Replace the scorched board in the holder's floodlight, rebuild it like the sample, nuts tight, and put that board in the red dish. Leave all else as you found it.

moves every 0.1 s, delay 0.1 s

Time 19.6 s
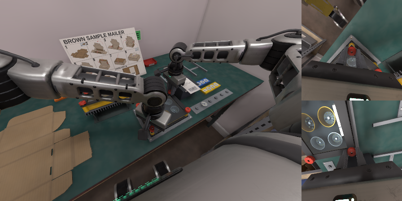C550 R527602345500600500440500580025e591533314 L502601291500600500409500543025e433528281 E477550

R500501500500440500500 L500500500500439500500e500499500
R500501500500440500500 L500500500500440500500
R500501500500440500500 L500500500500440500500
R500500500500439500500 L500500500500439500500e500500500
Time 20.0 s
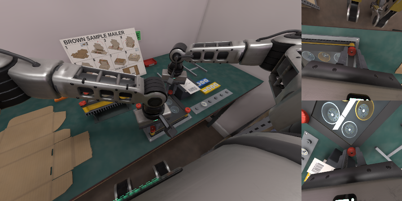C550 R527602346500600500400500503025e591533314 L502602292500600500410500456025e433528281 E477550

R501500500500439500500 L500500500500439500500
R501500500500440500500e501496500 L500500500500440500500
R501500500500440500500 L499500500500440500500e501498500
R501500500500440500500 L499500500500439500500
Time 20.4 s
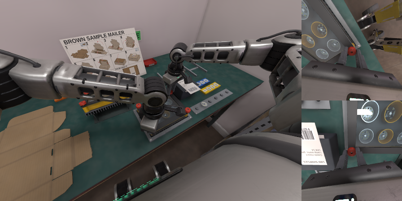C550 R527602345500600500435500424025e591532314 L502601291500600500478500402025e433528281 E477550

R501501500500439500500 L499500500500439500500
R501501500500439500500 L500500500500440500500
R501500500500440500500 L500500500500440500500e500499500
R501500500500440500500 L500500500500439500500
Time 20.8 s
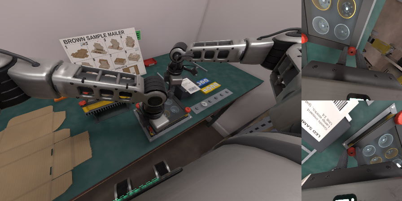C550 R527601345500600500519500402025e591532314 L502601292500600500563500422025e433528281 E477550

R501500500500440500500 L500500500500439500500
R501500500500440500500 L500500500500440500500e501498500
R501501500500439500500e499497501 L500500500500440500500
R501501500500439500500 L500500500500440500500
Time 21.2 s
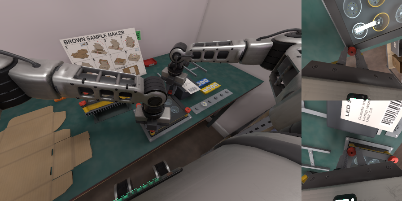C550 R527602345500600500588500453025e591532314 L502601292500600500600500501025e433528281 E477550

R501501500500440500500 L500500500500440500500
R501500500500440500500 L500500500500439500500
R501500500500444500500 L500500500500443500500e500500500
R501501500500464500500 L500500500500464500500
